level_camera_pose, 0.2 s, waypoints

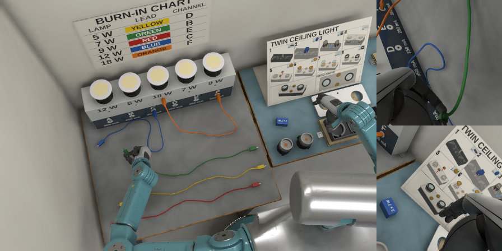R 488 1292 531, 2 100 -7, -27 8 96, 96, tips 15 -12 123, 21 106 124, 4 106 125. L -237 1377 405, -74 63 25, -52 -30 -80, 0, tips 5 -36 122, 16 -56 124, 7 -45 63. Base. Camera 1445, -1 93 36, 100 1 0
R622823383502600493473508596096t500500500i500500500m500500500 L441844351426563525448470420000t500500500i500500500m500500500 B500500500

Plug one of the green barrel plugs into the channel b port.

L443844357429562533437465431000t508479492i504522490
